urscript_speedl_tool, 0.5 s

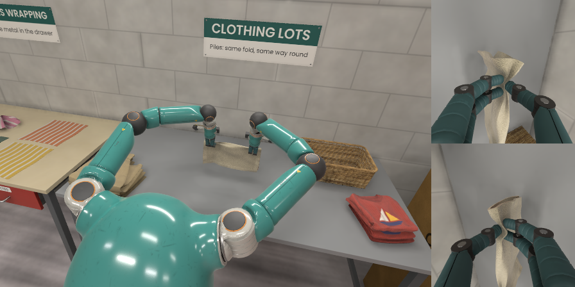R 210 654 1027, 7 89 45, -20 46 -87, 0, tips 0 -10 145, 12 7 144, -12 5 146. L 12 650 1077, 11 88 46, 20 -47 86, 1, tips 0 11 145, 12 -7 145, -12 -6 145. Base. Camera 828, 2 52 85, 100 -4 0

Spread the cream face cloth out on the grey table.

speedl(in_tool([0.001, 0.075, 0.046, 0.22, 0.05, -0.01]), a=5) # right
rq_move(255) # right
set_thumb([0.000, 0.000, 0.000]) # right
set_index([0.000, 0.000, 0.000]) # right
set_middle([0.000, 0.000, 0.000]) # right
speedl(in_tool([-0.001, -0.076, 0.044, -0.20, 0.21, -0.01]), a=5) # left
rq_move(255) # left
set_thumb([0.000, 0.000, 0.000]) # left
set_index([0.000, 0.000, 0.000]) # left
set_middle([0.000, 0.000, 0.000]) # left
set_base([0.000, 0.000, 0.000])
